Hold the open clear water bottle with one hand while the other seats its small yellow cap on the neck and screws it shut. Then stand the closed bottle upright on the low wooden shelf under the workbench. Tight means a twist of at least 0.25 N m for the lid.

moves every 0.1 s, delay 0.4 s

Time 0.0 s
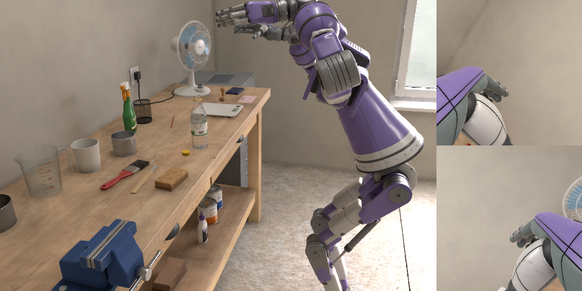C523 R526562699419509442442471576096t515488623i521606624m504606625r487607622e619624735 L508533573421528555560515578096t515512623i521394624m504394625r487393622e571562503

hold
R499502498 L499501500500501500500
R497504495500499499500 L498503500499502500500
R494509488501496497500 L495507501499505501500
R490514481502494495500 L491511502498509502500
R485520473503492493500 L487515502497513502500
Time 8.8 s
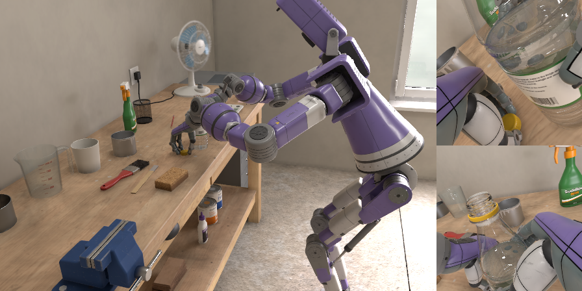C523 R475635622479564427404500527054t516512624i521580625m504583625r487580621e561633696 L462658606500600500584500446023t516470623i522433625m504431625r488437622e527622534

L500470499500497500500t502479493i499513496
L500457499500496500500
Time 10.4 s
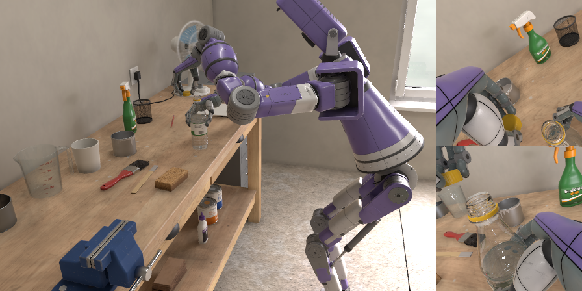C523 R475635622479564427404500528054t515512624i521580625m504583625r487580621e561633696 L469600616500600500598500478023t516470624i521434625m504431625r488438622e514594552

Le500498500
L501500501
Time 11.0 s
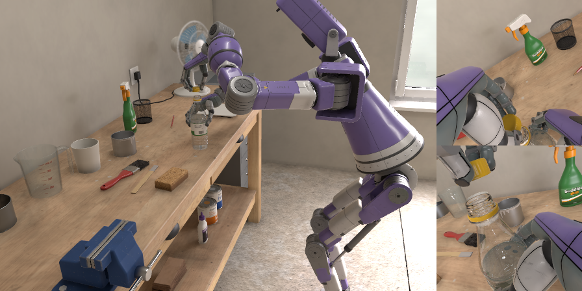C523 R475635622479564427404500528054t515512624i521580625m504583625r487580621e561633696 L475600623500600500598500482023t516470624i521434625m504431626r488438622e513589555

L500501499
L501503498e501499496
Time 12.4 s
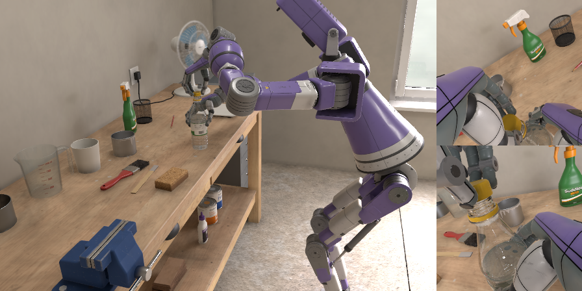C523 R475635622479564427404500528054t515512624i521580625m504583625r487580621e561633696 L476605622500600500598500482023t516471624i521434626m504431625r488438622e514590551

L500504500t501482494i500511497
Li499510497
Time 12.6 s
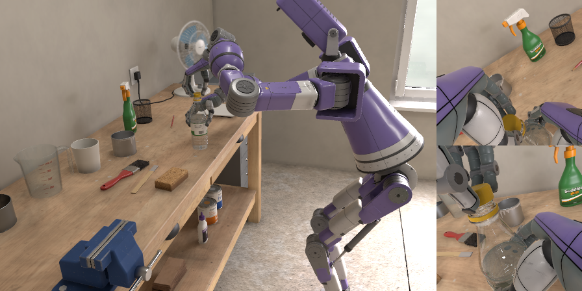C523 R475635622479564427404500528054t515512624i521580625m504583625r487580621e561633696 L476606622500600500598500482023t516471624i520433625m504431625r488438622e514591551

hold
hold
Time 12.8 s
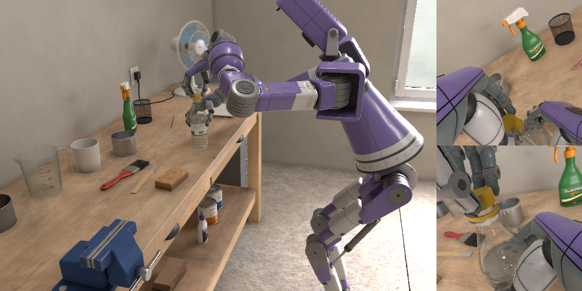C523 R475635622479564427404500528054t515512624i521580625m504583625r487580621e561633696 L476606622500600500598500482023t516471624i521434625m504431625r488438622e514591551

Rt499534492i499480496r501494499 L500503499499515499500
L501503499499531499500
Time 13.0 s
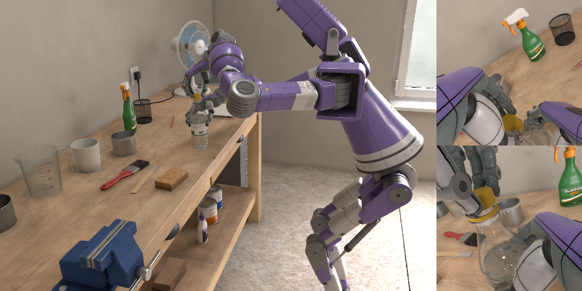C523 R475635622479564427404500528054t515512624i521580625m504583625r487580621e561633696 L476607622500600501598501482023t516471624i521434625m504432625r488438622e514591551

L501504498500546499500
L502504498500554499500
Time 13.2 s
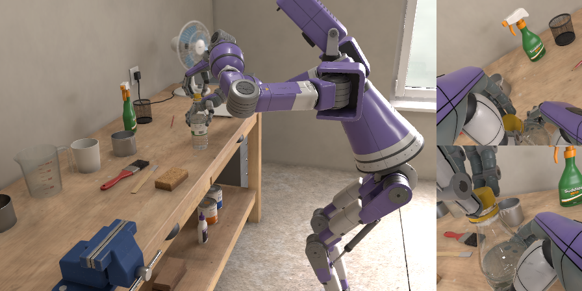C523 R475635622479564426404500528054t515512624i521580625m504583625r487580621e561633696 L476607622500600501598501482023t516471624i521434625m504432625r488438622e514591551

L501503497500559499500e504509490
L500503497500560499500t499481494m500507498
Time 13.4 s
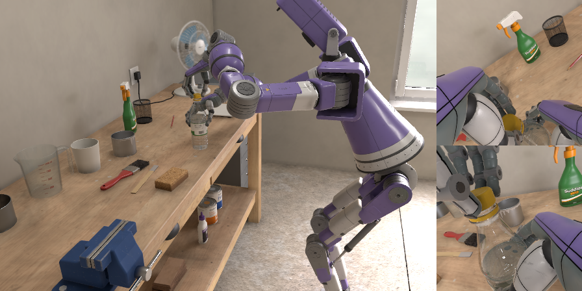C523 R475635622479564426404500528054t515512624i521580625m504583625r488580621e561633696 L476607622500600500593500463023t516471624i521434625m504432625r488438622e515593548

L500503497501560499500
L500504498501558500500i500511497
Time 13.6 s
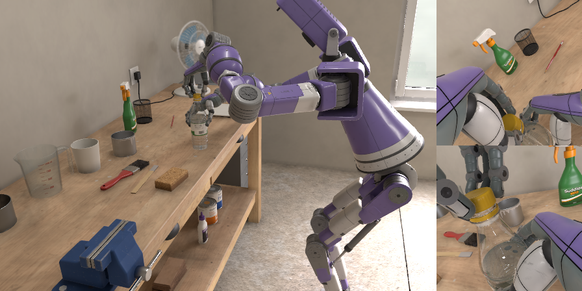C523 R475635622479564427404500528054t515512624i521580625m504583625r488580621e561633696 L476607622500600500574500433023t517471624i521434625m504432625r488438622e516595544

L499503498500551500500
L499503498500542500500t500486496i500508498m501505498
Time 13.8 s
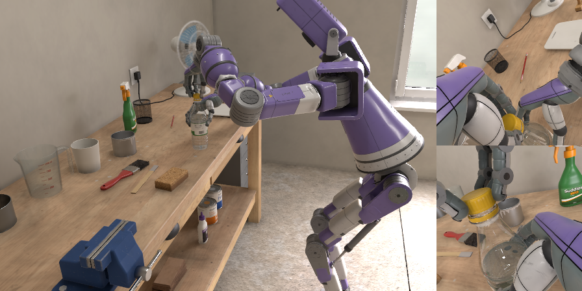C523 R475635622479564427404500528054t515512624i521579625m504582625r488580621e561633696 L476607621500600499540499408023t516471624i521434625m504432625r488438622e516596544

L500503499499526499500t500495499i500503500m500502500
L500503500499511499500t500501500i499499500m500499500r500499500
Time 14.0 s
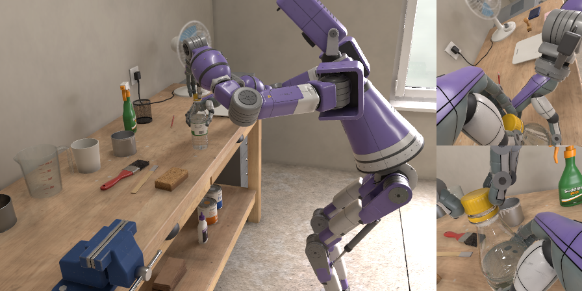C523 R475635622479564427404500528054t515512624i521579625m504582625r488580621e561633696 L476607621500600500511500401023t516470624i520434625m504432625r488438622e515596546

Lt500501500i499499500m500499500r500498500
L500503500499497500500t500502500i500498500m500498500r500497500
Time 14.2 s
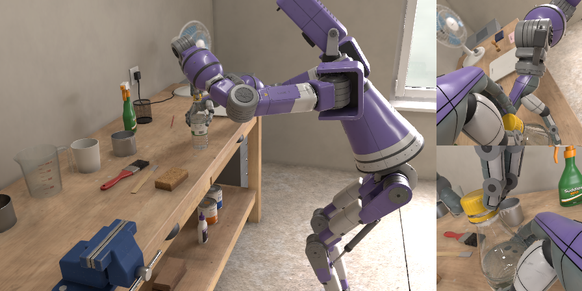C523 R475635622479564427404500528054t515512624i521579625m504582625r488580621e561633696 L476607620500600501470501404023t516471624i521434625m504432625r488438622e513595556

L500502501499484500500t500502500i500497500m500498500r500497500
L500500501500469500500t500507500i500494500m500494500r500493500e507505471
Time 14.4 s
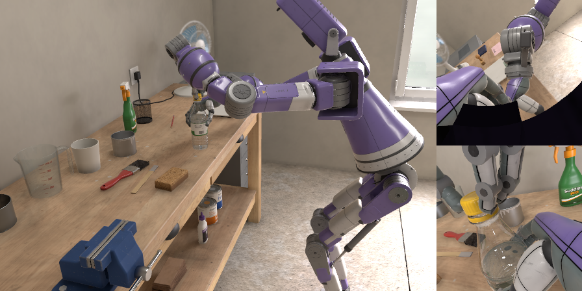C523 R475635622479564427404500528054t515512624i521579625m504582625r488580621e561633696 L476607620500600501462501408025t516472624i521433625m503431625r488437622e512594559

L500500501500455500500t499507500i500495500m500496500r500490500
L500499501500447500500
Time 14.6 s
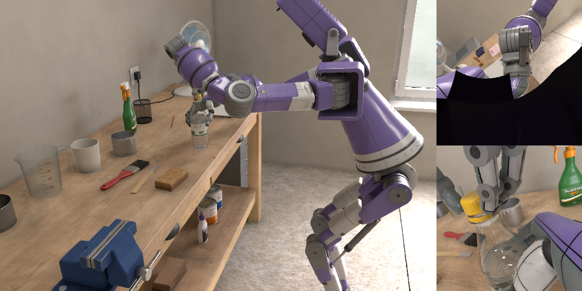C523 R475635622479564426404500528054t515511624i521579625m504582625r488580621e561633696 L476607620500600500463500407027t516473624i520432625m503430625r488436622e512594559

L500500503500443500500r500496500
L499499503501441501500
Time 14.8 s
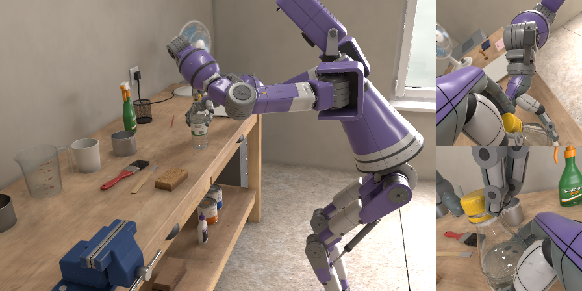C523 R475635622479564426404500528054t515511624i521579625m504582625r488580621e561633696 L476608620500600499475500403029t516474624i521430625m503429625r488434622e513595557

L499500502501442501500
L498499502501443500500t500498500i500503500m501502500r500503500
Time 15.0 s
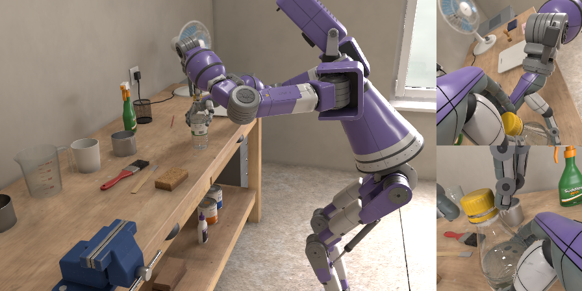C523 R475635622479564427404500528054t515512624i521579625m504582625r488580621e561633696 L476608621501600499518499402039t515480624i521426625m503425625r488426622e515596547

L498500502500450500500t500495500i500505500m501505500r500505500
L498499501500458500500r500505500e493488521
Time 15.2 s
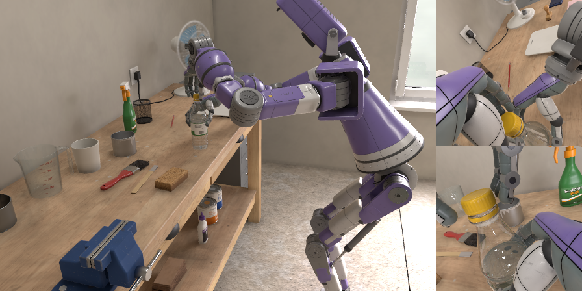C523 R475635622479564426404500528054t515512624i521579625m504582625r488580621e561633696 L476608621500600499557499418040t515480624i521426625m503425625r488425622e517595543

L500500500500476500500i500505500m500505500r500505500
L500500500t500497500i500504500m500505500r500505500
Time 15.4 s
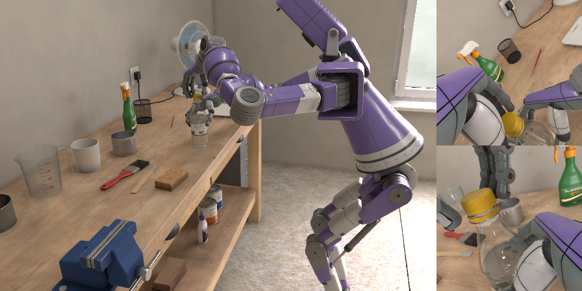C523 R475635622479564426404500528054t515512624i521579625m504582625r488580621e561633696 L476608621500600500578500438040t515480624i521426625m503425625r488425622e517595543

Lr500503500
L500500500500502500500t500501500i500501500m500499500r500502500
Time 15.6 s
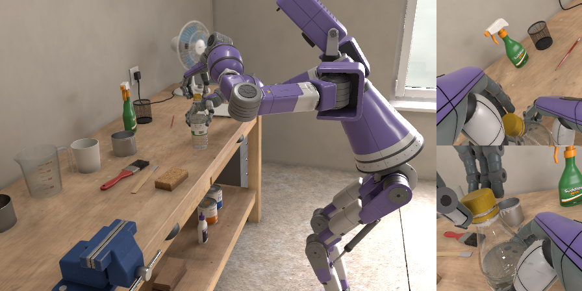C523 R475635622479564426404500528054t515512624i521579625m504582625r488580621e561633696 L475608622500600500597500474032t515476624i521430625m504429625r488430622e515592548

L501500500500515500500t501490498i500507498m500502499r500504500
L501501500500530499500t502479494i500512496m500505498
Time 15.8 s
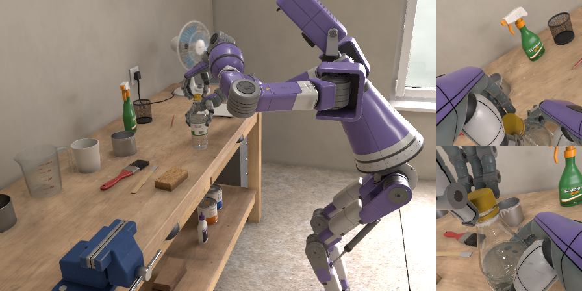C523 R475635622479564426404500528054t515511624i521579625m504582625r488580621e561633696 L475608622500600500598500482028t515476624i521432626m504432625r488433622e514591550

L500501499500544499500t502476493i500515496m500507498
L501500499500553500500t501479494i500513496
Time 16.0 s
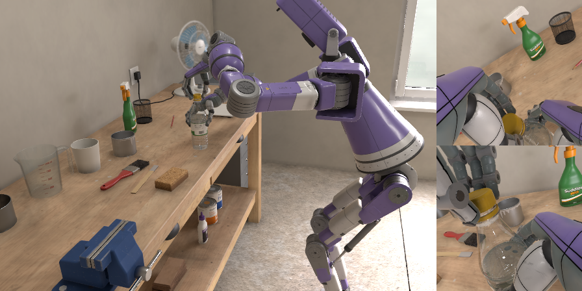C523 R475635622479564426404500528054t515511624i521579625m504582625r488580621e561633696 L475608622500600500598500481028t515476624i521433626m504433625r488434622e514591550

L501500499500558500500t500481494i499514496r500501500
L500501499501559500500t500483495i499513496
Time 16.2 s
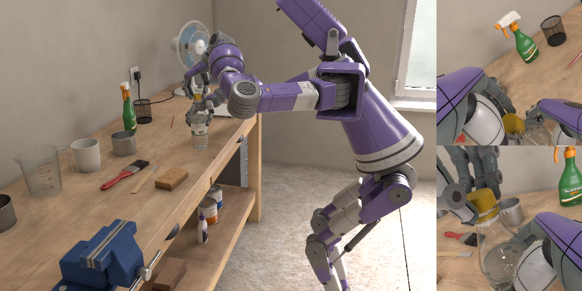C523 R475635622479564426404500528054t515511624i521579625m504582625r488580621e561633696 L475608622500600500593500463025t516473624i521434625m504433625r488437622e515592547

L500501499501559500500t499491498i499508498m500504499r500501500e494501516
L500501499501558500500t499493498i500507498m500503499
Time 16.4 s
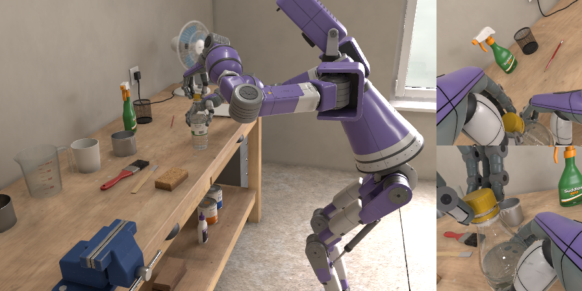C523 R475635622479564426404500528054t515511624i521579625m504582625r488580621e561633696 L476608621500600499574499432024t516472624i521434625m504434625r488438622e516594544

L500500499500551500500
L500501500500542500500t499494499i500505499m500502500
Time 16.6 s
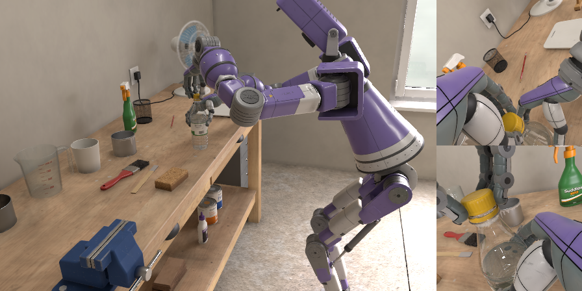C523 R475635622479564427404500528054t515511624i521579625m504582625r488580621e561633696 L476608621500600499540499409024t516472624i521434625m504434625r488438622e516596544

L500500500500526501500t500497500i500501500m500501500
L501500499500511501500t501500500i500499500m500499500r500499500
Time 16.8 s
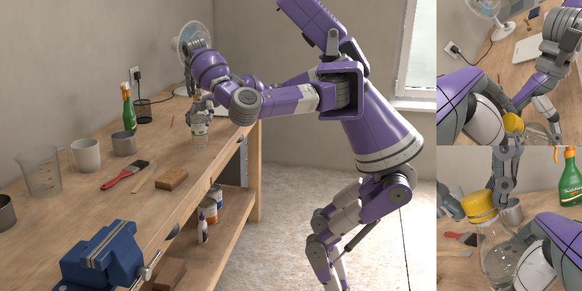C523 R475635622479564427404500528054t515511624i521579625m504582625r488580621e561633696 L476608621500600500501500400025t516473624i521434625m504434625r488439622e515595549

Lt501500500i500498500m500498500r500498500
Lt500501500i500498500m500498500r500497500
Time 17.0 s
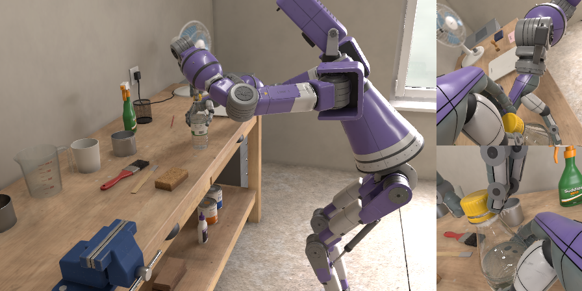C523 R475635622479564427404500528054t515511624i521579625m504582625r488580621e561633696 L476608621501600500476500403025t515474624i521434625m504434625r488439622e514595553

Rt501535492i499481497m501489499r501495500 L499501500499499500500t500502500i500497500m500497500r500497500
Lt500506500i500494500m500494500r500493500
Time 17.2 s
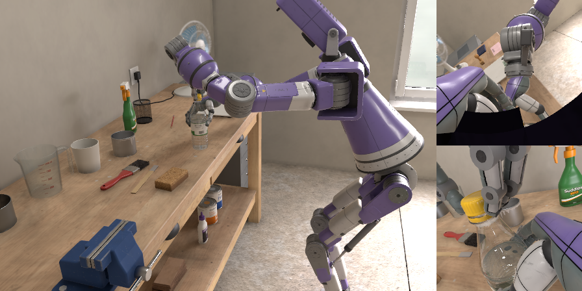C523 R475635622479564426404500528054t515511624i521579625m504582625r488580621e561633696 L476608621500600501461500408026t516475624i521433625m504433625r488439622e512594559

L500500500r500490500
Lt499504500r500491500
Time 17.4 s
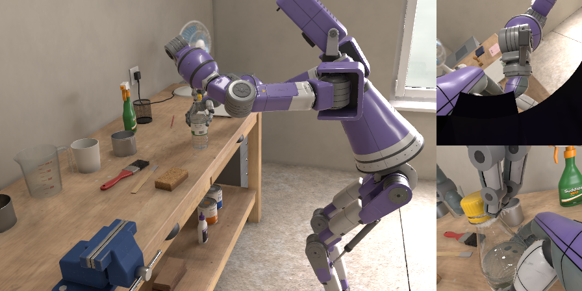C523 R475635622479564427404500528054t515511624i521579625m504582625r488580621e561633696 L476608621500600500461500408028t516475624i521432625m504432625r488437622e512594559

L500500501500497500500
L500500501500485500500
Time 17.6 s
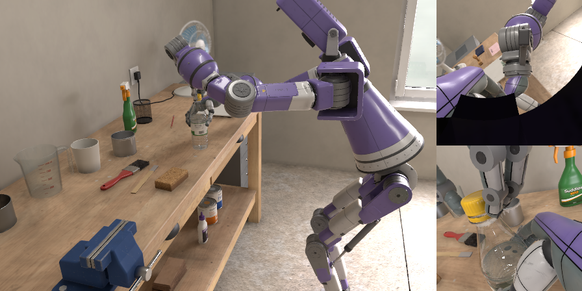C523 R475635622479564426404500528055t515511624i521579625m504582625r488580622e561633696 L476608621500600500462500408031t516476624i521430625m504430625r488435622e512594559

L499500500500470500500
L499500500500455500500
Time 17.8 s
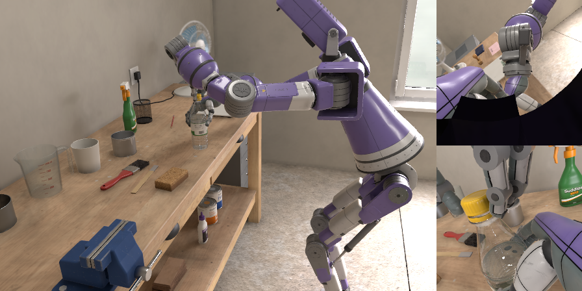C523 R475635622479564427404500528055t515511624i521579625m504582626r488580622e561633696 L476608621500600500462500408039t516480624i521426625m503426625r488427622e512594559

L500500501501447500500e512502463
L500500501501443500500
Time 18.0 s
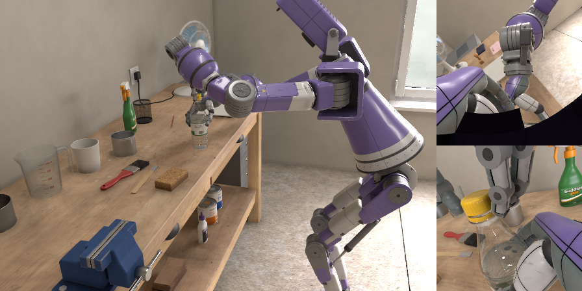C523 R475635622479564427404500528055t515511624i521579625m504582626r488580622e561633696 L476608621500600499465499406040t515481624i521426625m503426625r488425622e512594558

L500499501501441500500
L499500501500440500500
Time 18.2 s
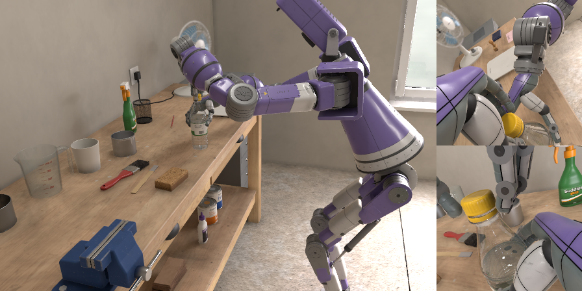C523 R475635622479564427404500528055t515511624i521579625m504582626r488580622e561633696 L476608621500600499499499400040t515481624i521426625m504426625r488425622e514596550

L499500501500442500500t500497500i500503500m500503500r500503500
L499499501501449500500t500494500i500505500m500505500r500505500
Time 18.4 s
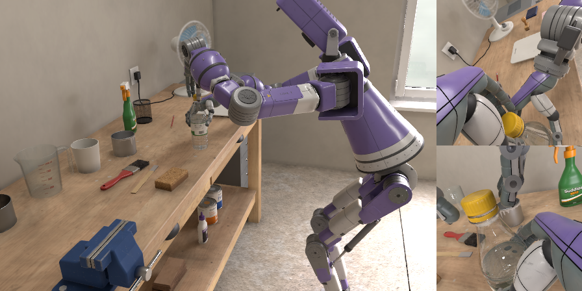C523 R475635622479564427404500528055t515512624i521579625m504582626r488580622e561633696 L476608621500600499537499407040t515481624i521426625m504426625r488425622e516595544

L499499500501459500500i500505500m500505500r500505500
L500500500500476500500t500496500i500505500m500505500r500505500
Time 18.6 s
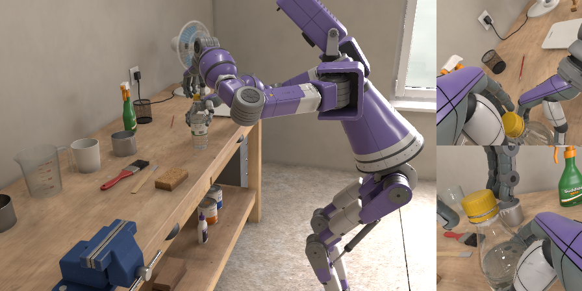C523 R475635622479564427404500528055t515511624i521579625m504582626r488580622e561633696 L476608621500600499564500424040t515481624i521426625m504426625r488425622e517595542

L500501500t500496500i500505500m500505500r500505500
Lt500496500i500505500m500505500r500505500
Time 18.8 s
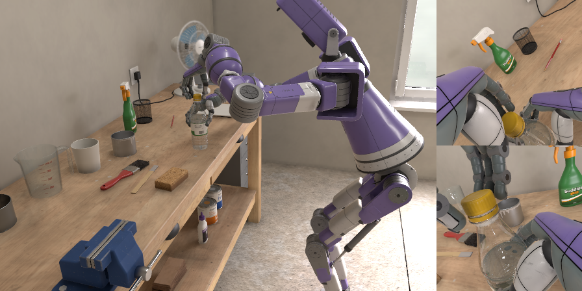C523 R475635622479564427404500528055t515512624i521579625m504582626r488580622e561633696 L475608621500600500589500454037t515479624i521427625m504427625r488427622e516593544

L500500500499501500500t500501500i500500499m500505500r500505500
L500500500500512500500t500498499i500502499m501501499r500506500
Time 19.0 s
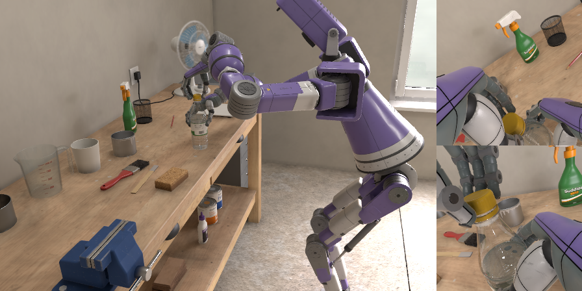C523 R475635622479564427404500528055t515512624i521579625m504582626r488580622e561633696 L475608621500600501598500479030t515476624i521431625m504431625r488430622e515591548

L500501500500525500500t501486497i499509498m501503499e505503485
L500501499500536500500t502476493i499514497m501505498
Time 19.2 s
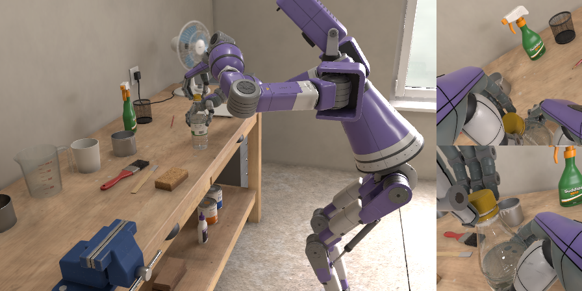C523 R475635622479564427404500528055t515511624i521579625m504582626r488580622e561633696 L475608621500600500598500482026t515475625i521433626m503434626r488434622e515591549

L500500499500541500500t502473491i499516495m500507497
L500500500501539500500t502471489i499518494m500509496
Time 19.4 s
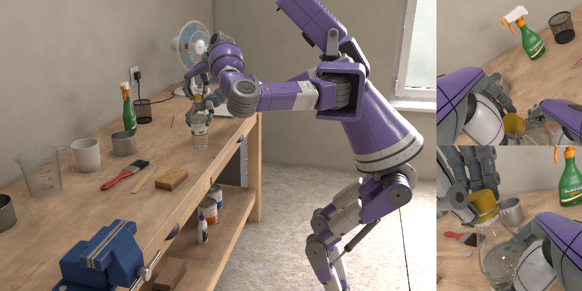C523 R475635622479564427404500528055t515511624i521579625m504582626r488580622e561633696 L475608621500600500597500476027t515476624i521433625m504435626r488438622e515591548

L500500500501534500500t502469488i499520493m500510496
L500500500500528500500t502470488
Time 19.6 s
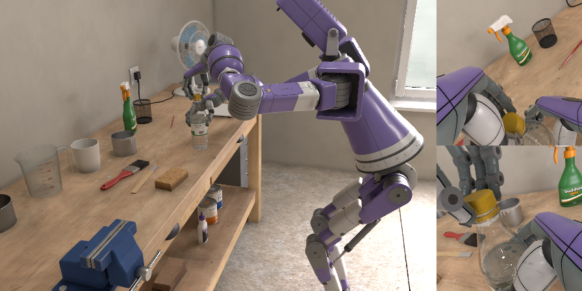C523 R475635622479564427404500528055t515512624i521579625m504582626r488580622e561633696 L475608621500600499588500453024t516473624i521433626m504435626r488440622e516592545

L500500500500523500500
L500500500500521500500
